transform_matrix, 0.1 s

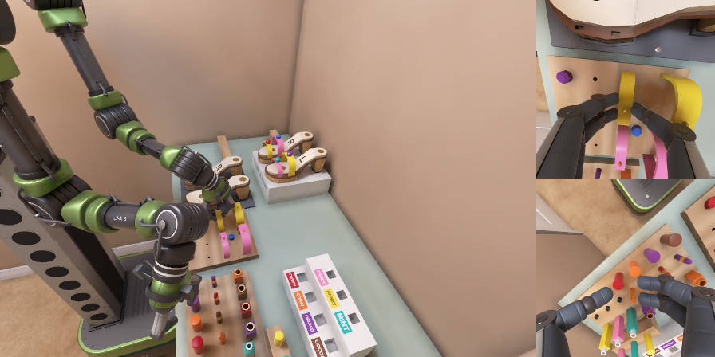R 302 -474 948, 0 1 -100, 58 81 0, 28, tips 0 -24 129, 12 22 130, -12 22 131. L 431 -143 872, 0 0 -100, 100 0 0, 13, tips 0 14 144, 12 -15 146, -12 -15 146. Base. Camera 389 -747 1539, 25 72 -64, 96 -29 5
right matrix: -0.812 0.584 -0.003 0.302 0.584 0.812 0.006 -0.474 0.006 0.003 -1.000 0.948; gripper: 0.028; thumb: 0.000 -0.024 0.129; index: 0.012 0.022 0.130; middle: -0.012 0.022 0.131
left matrix: 0.000 1.000 -0.002 0.431 1.000 0.000 0.000 -0.143 0.000 -0.002 -1.000 0.872; gripper: 0.013; thumb: 0.000 0.014 0.144; index: 0.012 -0.015 0.146; middle: -0.012 -0.015 0.146
base: 0.000 0.000 0.000

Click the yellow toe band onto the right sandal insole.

left gripper: 0.000; thumb: 0.000 0.001 0.138; index: 0.012 -0.004 0.141; middle: -0.012 -0.004 0.141
